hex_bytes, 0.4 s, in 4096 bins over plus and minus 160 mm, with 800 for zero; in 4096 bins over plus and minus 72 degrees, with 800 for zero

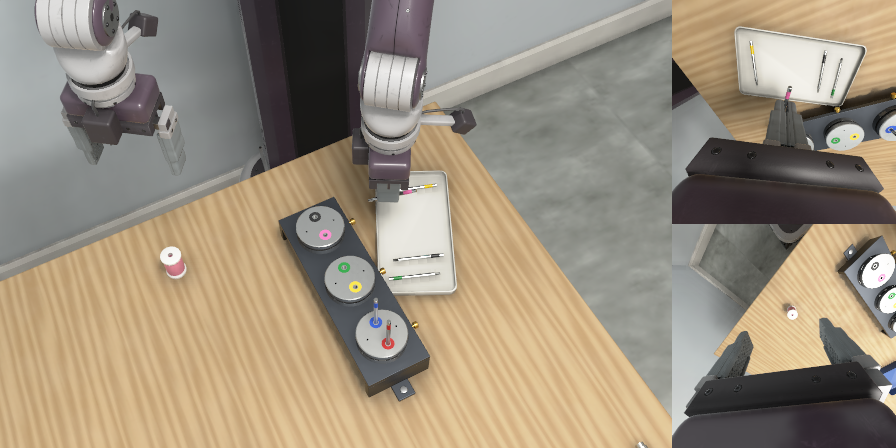R -270 770 594, 0 100 0, 98 0 -18, 94. L 34 894 621, 0 100 3, -6 3 -100, 4. Camera 983, -3 84 54, 100 4 0

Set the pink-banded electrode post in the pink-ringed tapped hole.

7FD7FE80280080080000077584A76E66D856C27FFF
